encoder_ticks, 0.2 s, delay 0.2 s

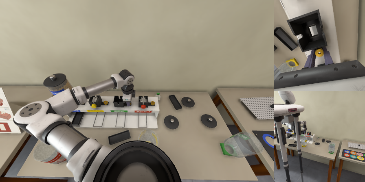R joints -69 90 97 121 94 84 -139, 652 58 152, 1 0 -100, 100 -6 1, 26. Torso joints 657. Base. Head 1 49. Camera 248 1 726, 66 1 -75, 1 -100 0
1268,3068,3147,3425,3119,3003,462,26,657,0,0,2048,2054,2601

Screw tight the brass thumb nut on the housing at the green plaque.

1270,3093,3153,3431,3103,2987,1074,17,653,0,0,2048,2055,2601
